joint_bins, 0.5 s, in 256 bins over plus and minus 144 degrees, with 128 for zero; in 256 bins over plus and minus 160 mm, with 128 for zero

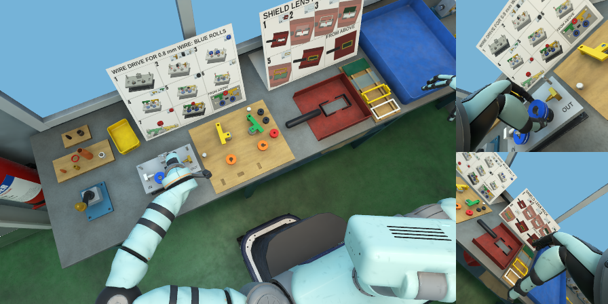R joints -15 97 75 118 147 -124 77, 321 -392 347, 0 0 -100, 100 0 0, 81, tips 13 -10 103, 18 89 104, 3 89 105. L joints 97 87 -93 120 81 -67 90, 512 293 108, 0 1 -100, -100 -9 0, 21, tips 13 -16 104, 13 -62 105, 5 -38 52. Torso joints 231. Base. Camera 243 240 966, 28 -13 -95, -42 -91 0

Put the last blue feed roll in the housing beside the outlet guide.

128 128 128 128 128 128 128 255 128 128 128 128 128 128 128 128 128 125 127 128 128 124 130 130 17 128 128 128 128 128 128 128 128 128 128 128 128 128
